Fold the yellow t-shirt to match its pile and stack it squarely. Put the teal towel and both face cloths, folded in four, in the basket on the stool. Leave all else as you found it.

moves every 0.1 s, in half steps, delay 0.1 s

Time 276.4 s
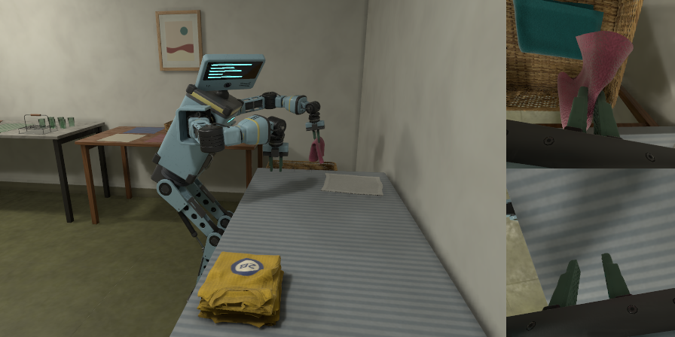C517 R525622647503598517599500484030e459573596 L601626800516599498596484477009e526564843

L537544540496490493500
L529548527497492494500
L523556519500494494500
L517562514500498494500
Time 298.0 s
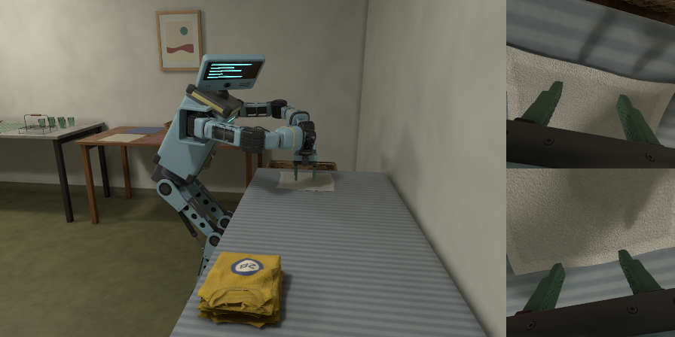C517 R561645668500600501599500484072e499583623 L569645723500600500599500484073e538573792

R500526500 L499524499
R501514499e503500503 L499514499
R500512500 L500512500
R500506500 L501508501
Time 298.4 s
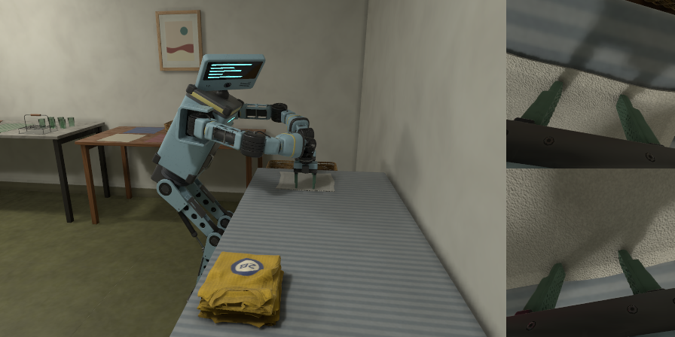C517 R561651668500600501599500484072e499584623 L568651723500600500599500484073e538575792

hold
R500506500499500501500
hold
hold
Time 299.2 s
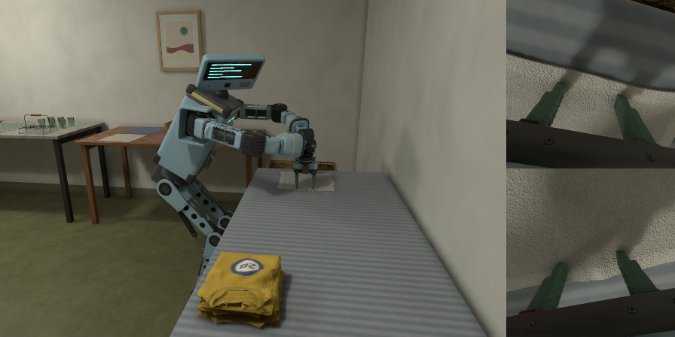C517 R561651668500600500599500484066e499584624 L568651723500600500599500484066e538576792

R500504500500500500493 L501506501500500500493
hold
hold
R500504500501500501494 L501506501500500500494
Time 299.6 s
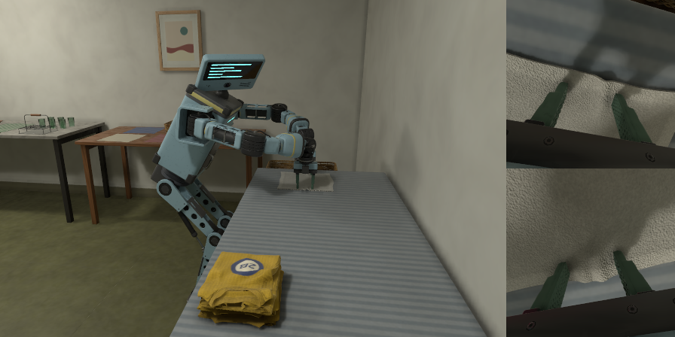C517 R561651668501600500599499484060e499584624 L568651723500600500599500484060e538576792

hold
hold
R500506500500500500493 L501506501501500499493
hold
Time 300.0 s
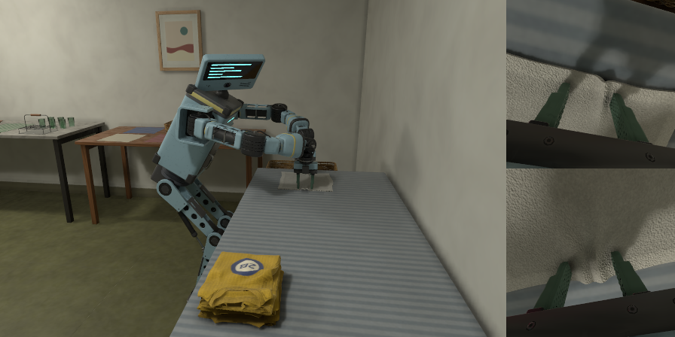C517 R562651668500600501599500484048e499584624 L568651723500600500599500484048e538576792

R499504499
R499504499499500501494 L501506501500500500493
hold
hold
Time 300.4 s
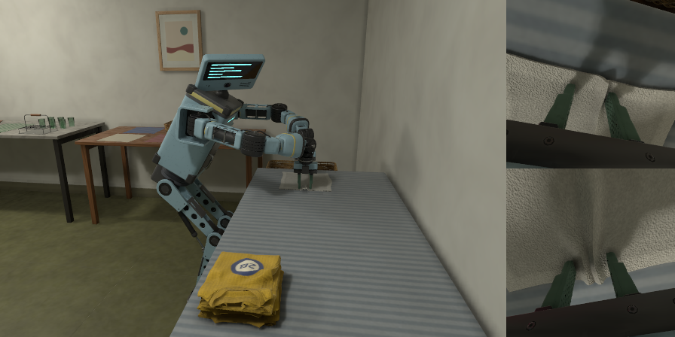C517 R561651668500600500599500484042e499584624 L568651723500600500599500484042e538575792

R500504500500500500493 L501506501500500500494
hold
hold
R500506500500500500494 L500506500500500500493
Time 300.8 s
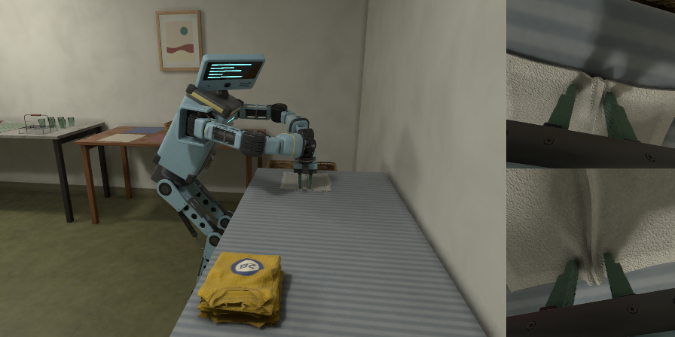C517 R561651668500600500599500484035e499584624 L568651723500600500599500484036e538576792

hold
hold
R500504500500500500493 L500506503501500501493
hold
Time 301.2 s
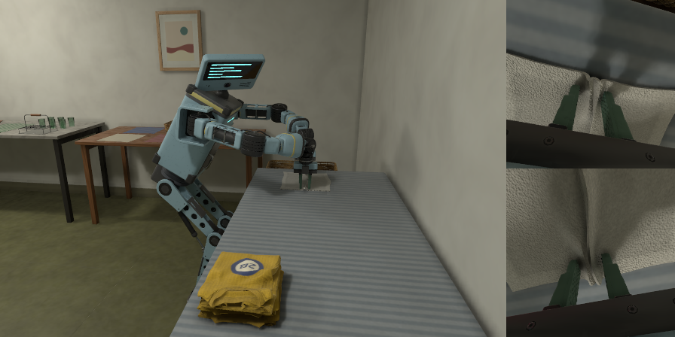C517 R561651668501600500599499484023e499584624 L568651723500600500599500484024e538576792

L501506501
R501504499500500503494 L501506501500500500494
hold
hold
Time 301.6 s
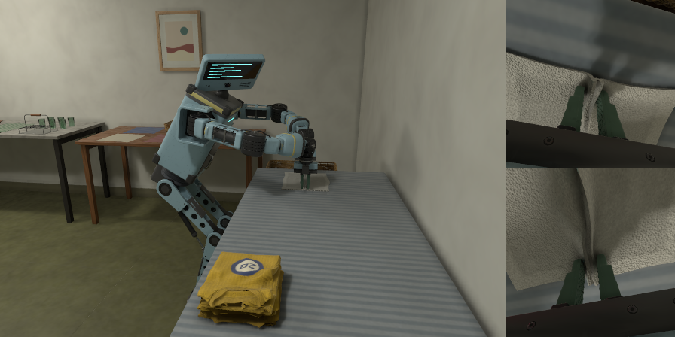C517 R562651668500600500599500484018e499584624 L568651723500600500599500484018e538576792

hold
R499506499500500500494 L499506501500500500493
hold
hold
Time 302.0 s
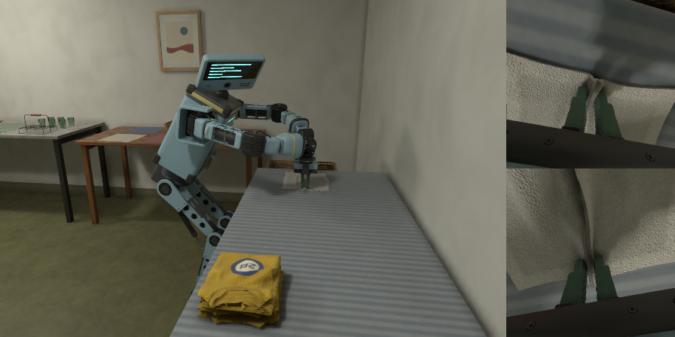C517 R561651668500600500599500484013e499584624 L568651723500600499599499484013e538576792

hold
R500504500500500500495 L501506501501500501495
hold
L499506501
hold
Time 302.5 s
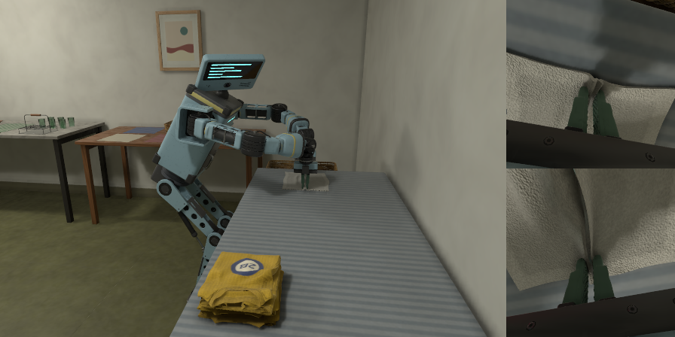C517 R561651668500600501599500484009e499584624 L569651723500600500599500484009e538576791

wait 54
R499494499 L499494501
R499482499 L499482501
R501470499 L501472501
R500464500 L503466500
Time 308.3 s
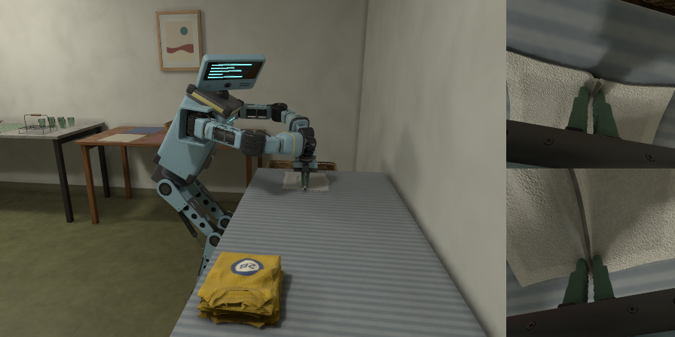C517 R562647668500600500599500484009e499583623 L569648723500600500599500484008e538574792

R500462500 L501462499
R503460500 L501458499
R503460500 L503458500
R503458500 L504458501
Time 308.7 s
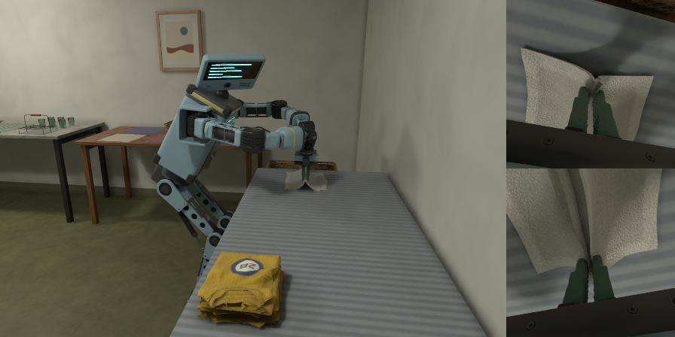C517 R562639668500600500599500484009e499579623 L569639723500600500599500484008e538569793

R503456500e504474501 L507456498
R504458498e501472501 L507456498
R504458498 L507460498
R504458498 L508460500
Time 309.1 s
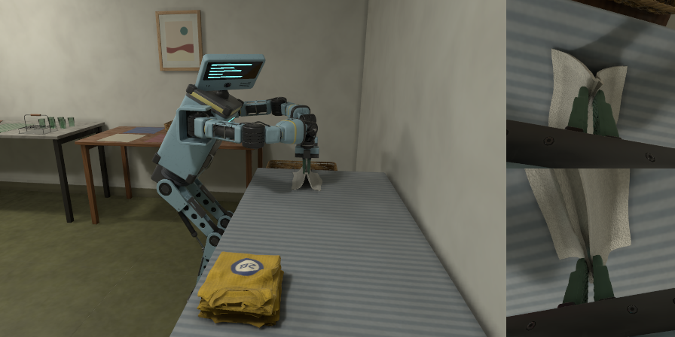C517 R563629668500600501599500484009e499574623 L571629723500600500599500484008e538564792

R503466500 L507466498
R504466498 L507464498
R504468498 L507468498
R503474500 L507474498
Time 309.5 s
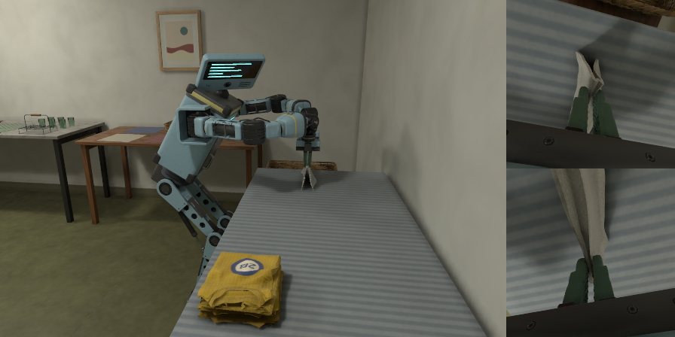C517 R564622667500600500599500484009e500571623 L572622722500600500599500484008e537561792

R503486500 L504486498
hold
R500500500 L501500501
hold
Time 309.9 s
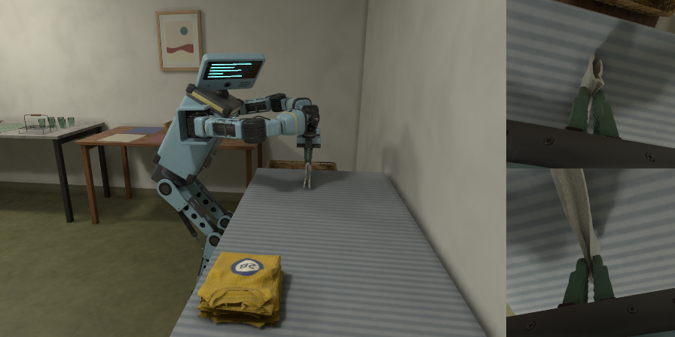C517 R564620667500600500599500484009e500570624 L573620722500600500599500484008e537560791

hold
hold
L500500500
hold
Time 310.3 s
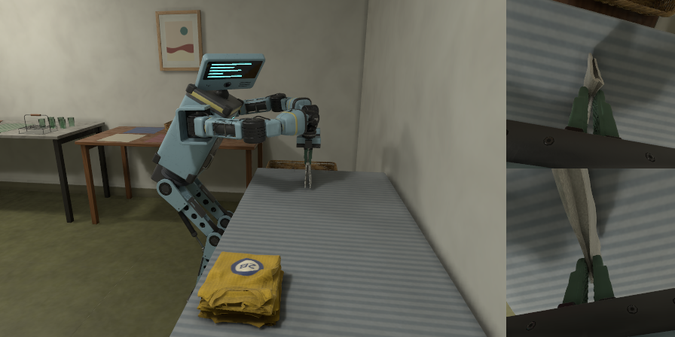C517 R564620667500600500599500484009e500570624 L573620722500600500599500484008e537560791

hold
hold
R494506500500500497500 L493506502500500497500
R487514502498500496500 L487514502500500494500
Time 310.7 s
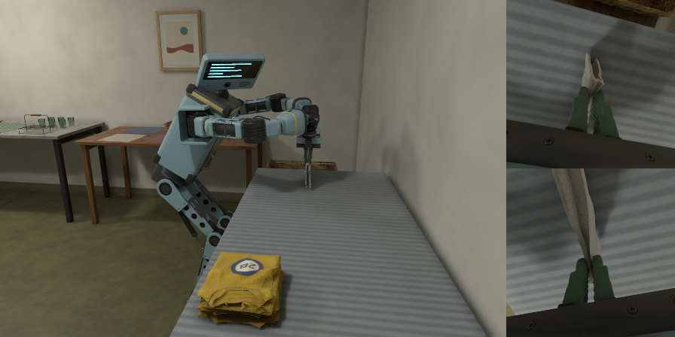C517 R563620667501600500599499484009e499570623 L572620723501600500599499484008e537560792

R483518503498500493500 L484518502498500493500
R482520502498500493500 L482520502498500493500
R482520502498500493500 L480520503498500493500
R480520503500500492500 L480520503500500492500
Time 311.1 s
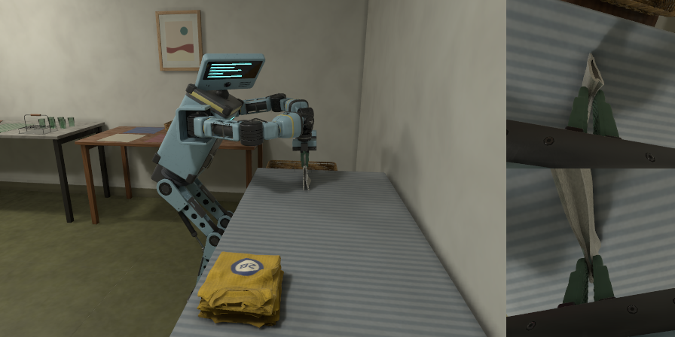C517 R560624668506600499599494484008e496572619 L569625723506600499598494484008e538561796

R479520505498500490500 L477520504498500490500
R477520504498500490500 L477520504498500490500
R477520504498500490500 L476520505498500490500
R476520502498500490500e481502482 L477522504497500489500
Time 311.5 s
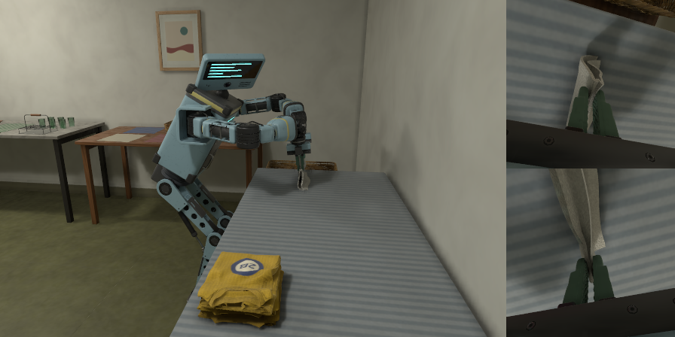C517 R555629669513599498598486484008e492575615 L564629724514599498598486484008e538561799

R475522504498500487500 L476522502497500489500
R475522504498500487500 L475522504500500489500e499494510
R475524504498500490500 L473522505500500489500e499494507
R475524504498500490500 L473522505498500490500e499496504
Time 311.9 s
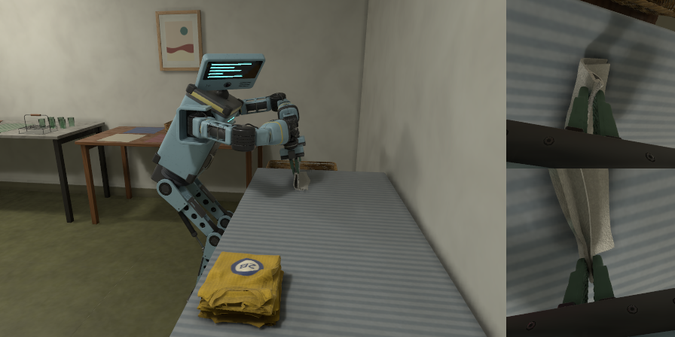C517 R549634670522598497596478485008e488577612 L558634725522597497596477484008e538560801

R476522505500500489500e489506495 L475522504498500490500e500502503
R475522504500500489500e484508491 L475524504498500490500
R475524504497500489500 L473524505498500490500
R473524502498500490500 L473524505498500490500
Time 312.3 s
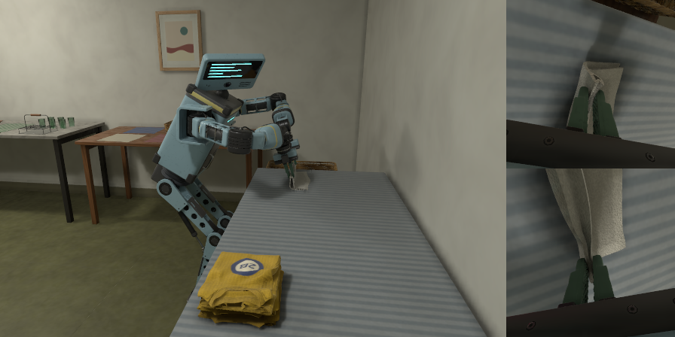C517 R543639671530595495594470485008e484579609 L552639726529595495594470484008e538561802

R475520504498500490500 L475522504498500490500
R475522504498500490500 L476520502498500490500
R477520504498500490500 L477518504498500490500
R480518503500500492500 L477518504500500492500
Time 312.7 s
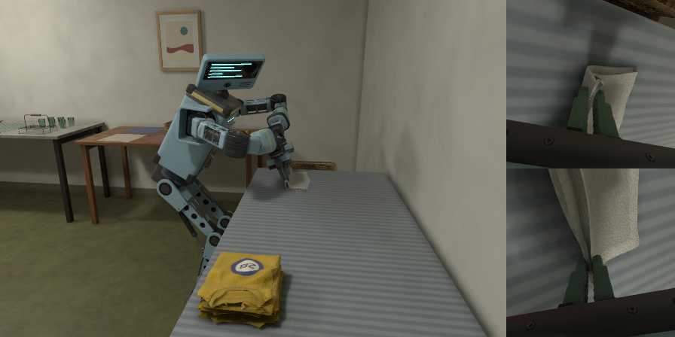C517 R538643671537593494592463485008e481582607 L547643727537593494592463485008e538563801

R480518503498500493500 L477518504500500492500
R479518502498500493500 L477520504498500493500
R475520504 L477522504500500494500
R477520504500500497500 L477520504e501508487
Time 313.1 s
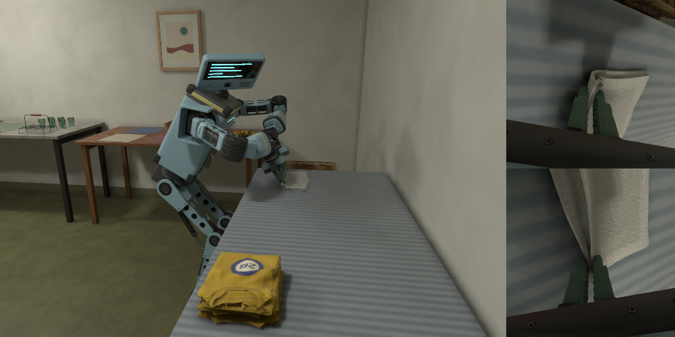C517 R533648672541591494590459485008e479585606 L542648727541591493590458485008e538566799

R486514503 L484512502e501502496
R494504500499500499500 L496504502
hold
hold
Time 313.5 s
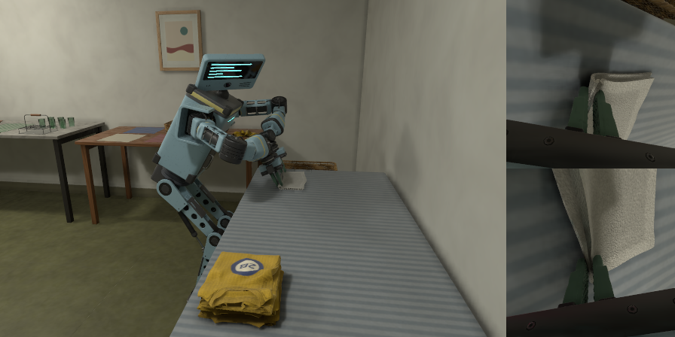C517 R531649672542591493589458486008e478586606 L540649728542591494589458485008e538567798

hold
R499500501500500503500 L497500500500500503496
R496498502502500507507 L494498500500500506507
R496498502502500507500 L494498500502500507500
R494498500500500506511 L496498502502500507509
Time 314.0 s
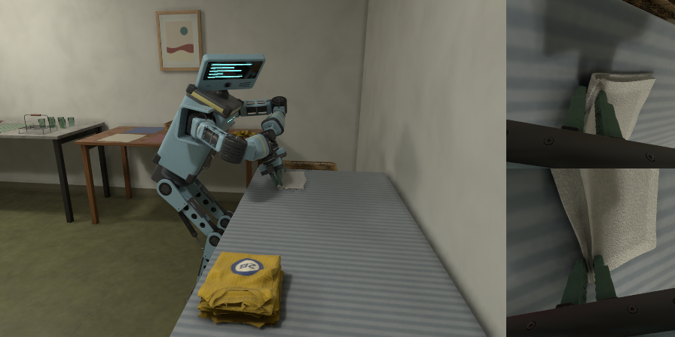C517 R531649673538592494591461485015e479586606 L539649728539592494591461485015e538566799

R493498502500500506500 L496498502500500506500
R493498502502500507508 L496498502500500506508
R494498500502500507500 L493498502502500507500
R494498500502500507500 L492498500500500508500
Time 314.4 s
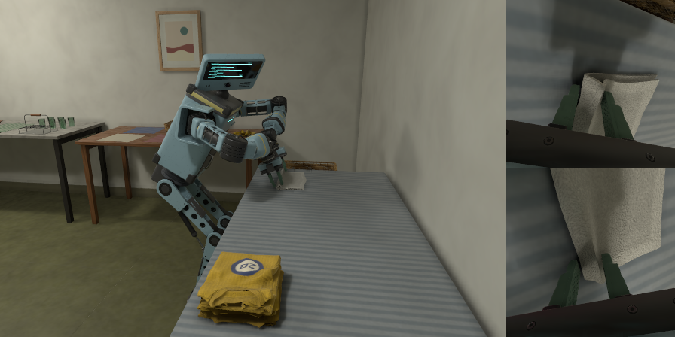C517 R529649673534594495593466485030e479585606 L538649728534594495593466485031e538566800

R490498502502500510500 L489498500502500510500
R483498503502500513500 L484498502503500511500
R480498503502500513500e503490500 L480498503502500513500
R480498503503500511500e501488499 L480498503502500513500
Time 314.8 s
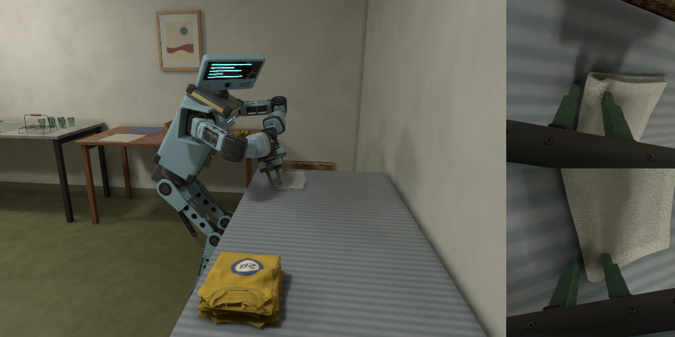C517 R526648673526596496595474485030e480584606 L535648728526596496595474484031e538566801

R480498503503500511500 L480498503502500513500
R479498502502500513500 L480498503502500513500
R480498503502500513500 L480500503502500513500
R482498505502500513500 L482500502500500511500
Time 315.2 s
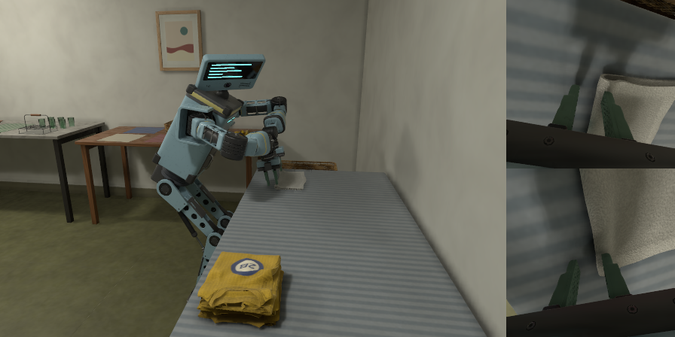C517 R522648674517598498597483484030e480583606 L531648729517599497597483484031e539567802

L489498500502500507500e500494500
R497500500 L496498502
L500500500
hold
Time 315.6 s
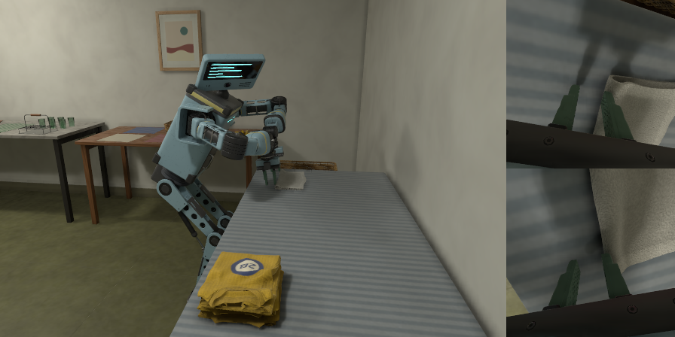C517 R520648674514599498598486484030e480583606 L529648729514599498598486484031e538566802

hold
R500492500500500503500 L501484499500504503504
R500486500500500503504 L503470500502508507509
R501482499500500503500 L504464498502510507500
R501480499502500504503 L504464496502512507503
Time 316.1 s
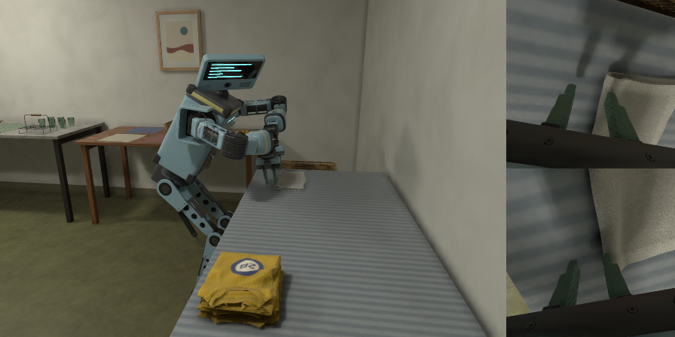C517 R520646674513599498598487484034e480581606 L530644729510599498597489480040e538564803

R501480499502500504500 L505468494503516506500
R503480497500500506503 L507476493503520506503
R503478497500500506500 L508478491502524504500
R504478496500500506506 L510476490501526501503
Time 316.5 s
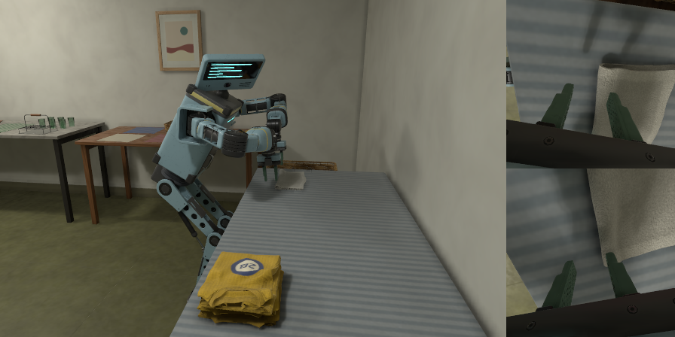C517 R521641674509600499598491484041e480579606 L531637728506600499594494467046e538561803

R505480491502500504500 L508476486501528501500
R505480489502500504506 L509478481503528503503
R506480481 L512482481503528503500
R509480476500500503507 L512482481500530503504
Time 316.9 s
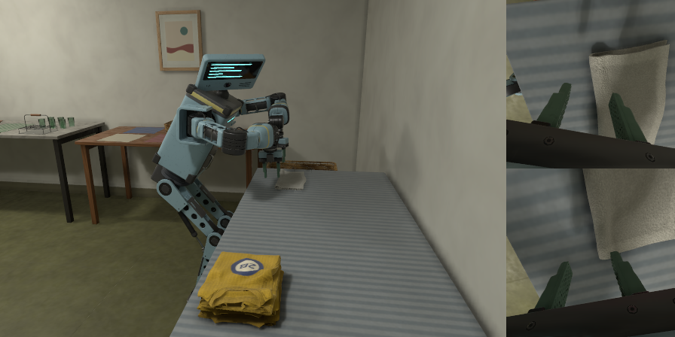C517 R522636672505600499599494484053e479577605 L533632725504600499585496448052e538560800

R510482471500500503500 L512484478500532503500
R512482470502500504506 L511486477503532503503
R513482466502500504500 L512490476503532503500e499494475
R513482466500500503507 L512494476501532501504
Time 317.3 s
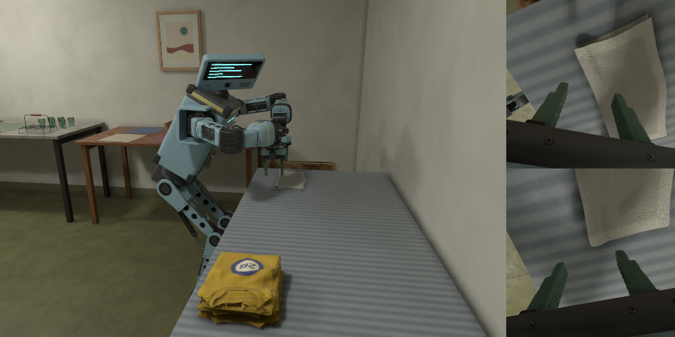C517 R525632664503600500599497484066e476575603 L536629719501600500568499427059e538560796

R512482467500500503500 L512496478501532501500
R513482468500500503507 L512498478501532501503
R512482470500500503500 L515500478500530500500
R512484473501500501506 L513500477500532500503
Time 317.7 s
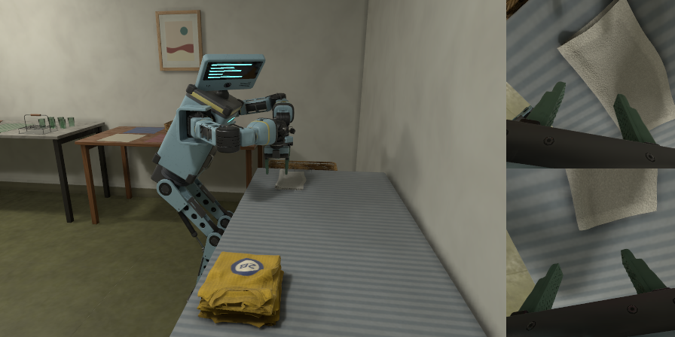C517 R527628658501600500599499484080e473574602 L538628715500600500551500414066e537561791

R513484474504500501500 L513500477500532500500
R512484476506500500506e489488495 L513500477500530500500
R512486478504500498500 L513500477500530500500
R512486478504500498505 L512502478500530500505
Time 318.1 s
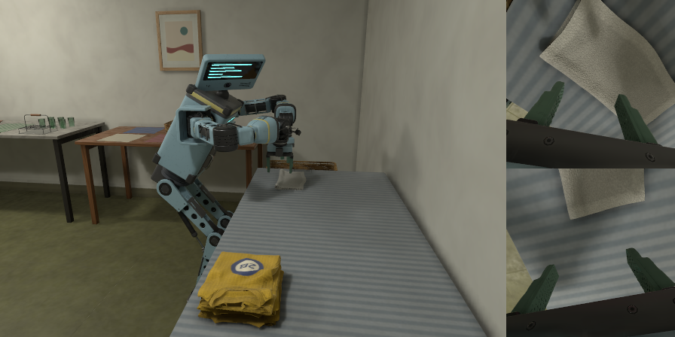C517 R530624652500600504599500484092e471572600 L541628709500600500526500404069e537563786

R512486478504500498500 L512502478500528500500
R512488478504500498505 L512502478499526499503
R512488481504500498500 L511502477499526499500
R511488483504500498505 L511502480501526499500
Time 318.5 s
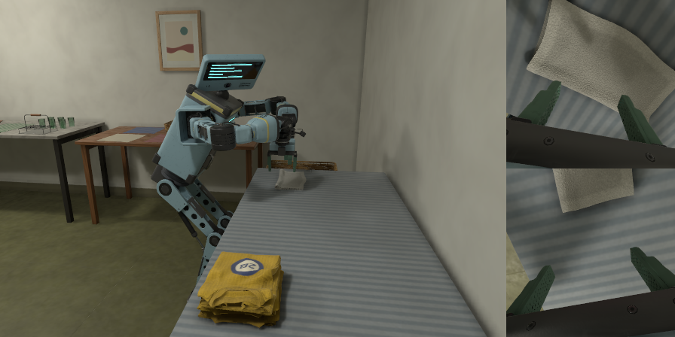C517 R532622648501600507599500484102e469572599 L544628705500600500508500400077e536564781

R509490484503500500500 L509502481501524499500
R509492484503500500504 L509502481500522500504
R509492487503500500500 L508504483500520500500
R508494488503500500500 L508504486500516500500
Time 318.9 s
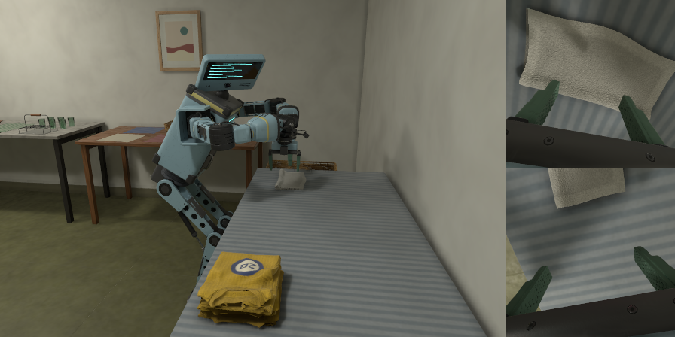C517 R535620644502600509599500484110e468571599 L546629701500600500490500400081e535566777

R504496493 L505502491500510500500
hold
hold
hold
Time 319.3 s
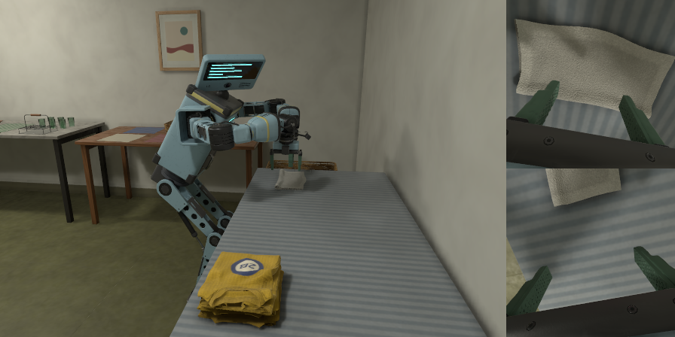C517 R535619643502599510599500484110e468571599 L547629699500600500484500401081e535566775

L501524499
L503548497
L500558497
L500556497
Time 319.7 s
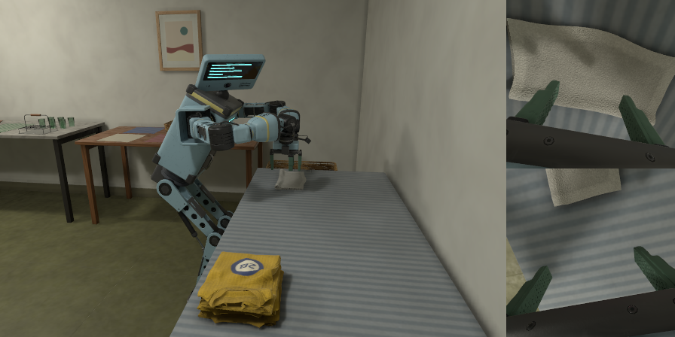C517 R535619643502599510599500484110e468571599 L547638699500600500484500401081e535571774

L500558497
L503554497
L501538499
L501522499
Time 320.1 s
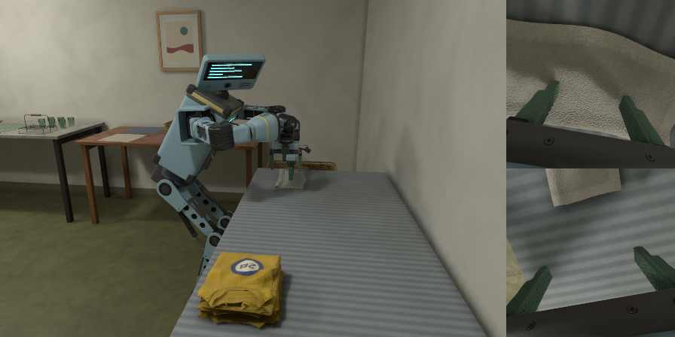C517 R535619643502599510599500484110e468571599 L547648698500600500484500401081e534577773

L500516500e498502496
L500514500
hold
hold
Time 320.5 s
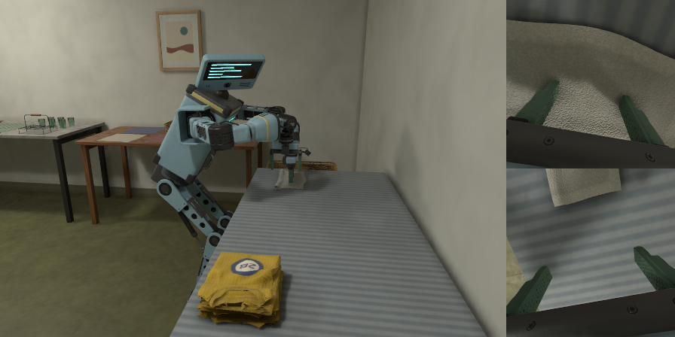C517 R535619643502599510599500484110e468571599 L547650698500600500484500401081e534577772

hold
L500508500500500500492
hold
hold
hold
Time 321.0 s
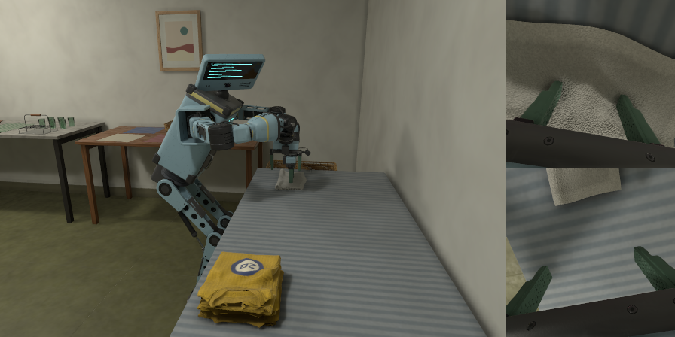C517 R535619643502599510599500484110e468571599 L547650698500600500484500401074e534577772

L500506503500500500492
hold
L500508500501500501493
hold
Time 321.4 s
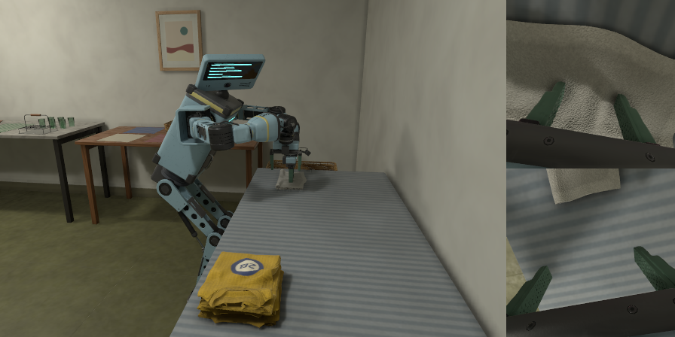C517 R535619643502599510599500484110e468571599 L547650698500600500484500401060e534577772

L499506501500500500492
hold
L500508503500500500493
hold
